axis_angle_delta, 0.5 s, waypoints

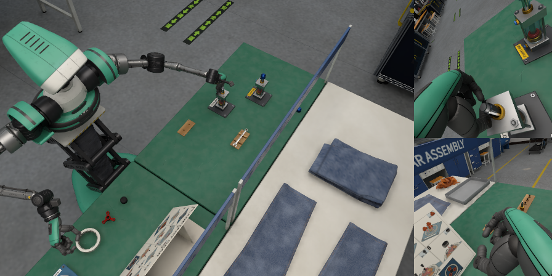R 532 -442 271, 69 27 -67, 35 -94 -1, 6, tips 17 32 106, 18 62 108, 7 43 74, -9 40 66, -22 39 59. L 473 634 128, 0 0 -100, 19 -98 0, 1, tips 17 -35 107, 18 -58 108, 6 -44 74, -10 -40 66, -21 -39 59. Base. Camera 1123 -467 1574, -30 45 -84, 82 57 2

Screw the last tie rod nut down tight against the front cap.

right position: 0.0 0.0 -0.1; gripper: 0.7; thumb: -0.1 0.1 0.0; index: 0.0 0.0 0.0; middle: 0.0 0.0 0.0; ring: 0.0 0.0 0.0; little: 0.0 0.0 -0.1
left position: 0.0 0.1 -0.1; gripper: 0.0; thumb: 0.1 -0.4 -0.3; index: 0.1 0.8 -0.3; middle: 0.0 0.0 -0.3; ring: 0.0 0.0 -0.3; little: 0.0 0.0 -0.3
base: 0.0 0.0 0.0
